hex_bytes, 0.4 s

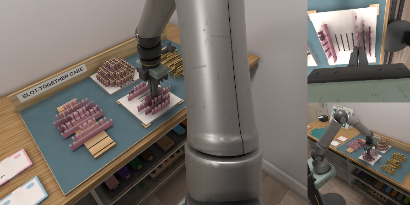R -39 508 594, 0 100 0, 66 0 -75, 2. Base. Camera 600, -5 69 72, 100 8 0

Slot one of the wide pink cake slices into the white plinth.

80680181C800800800FFF800800800
